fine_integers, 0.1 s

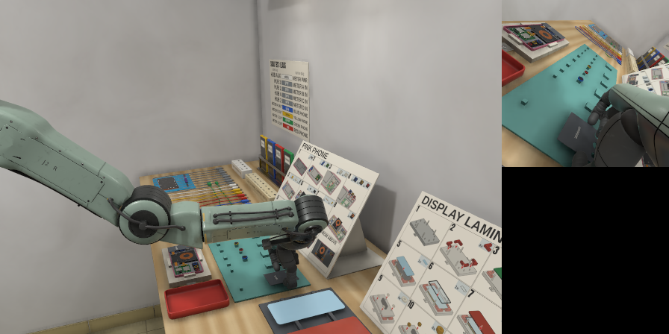R 657 211 10, 0 2 -100, -31 95 2, 31, tips 22 22 131, 21 91 132, 8 53 89, -13 49 79. Camera 619 -724 603, -3 96 -29, 100 1 -5
65740,21072,1006,4948,-31016,-367,3075,2177,2199,13052,2139,9095,13215,772,5273,8915,-1332,4854,7922

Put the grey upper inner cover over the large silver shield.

65738,21079,1015,4942,-31018,-368,2352,2277,2699,12852,2239,8595,13014,772,5274,8926,-1331,4865,7905
